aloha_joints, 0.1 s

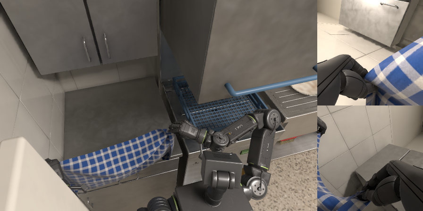R joints 123 33 -70 136 43 -56 77, 330 91 392, 60 61 -52, 18 53 83, 0, tips 12 35 104, 18 43 106, 4 43 106, -11 38 102, -23 39 92. L joints 142 111 -72 116 69 -69 -6, 299 585 404, 69 52 -51, -61 4 -79, 0, tips 13 -37 104, 18 -42 106, 4 -36 104, -11 -38 102, -23 -40 92. Torso joints 563. Camera -178 266 1188, 63 -15 -76, -25 -97 -1
[2.485, 1.942, -1.250, 2.022, 1.208, -1.205, -0.102, 0.00, 0.013, -0.037, 0.104, 0.018, -0.042, 0.106, 0.004, -0.036, 0.104, -0.011, -0.038, 0.102, -0.023, -0.040, 0.092, 2.143, 0.579, -1.224, 2.376, 0.746, -0.976, 1.343, 0.00, 0.012, 0.035, 0.104, 0.018, 0.043, 0.106, 0.004, 0.043, 0.106, -0.011, 0.038, 0.102, -0.023, 0.039, 0.092, 0.563]

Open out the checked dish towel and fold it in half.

[2.404, 2.007, -1.250, 2.061, 1.250, -1.213, -0.146, 0.00, 0.020, -0.077, 0.076, 0.015, -0.017, 0.092, 0.005, -0.026, 0.098, -0.011, -0.038, 0.102, -0.023, -0.040, 0.092, 2.190, 0.623, -1.254, 2.373, 1.029, -0.935, 1.210, 0.00, 0.019, 0.074, 0.077, 0.015, 0.019, 0.092, 0.004, 0.030, 0.098, -0.011, 0.039, 0.102, -0.023, 0.040, 0.092, 0.562]
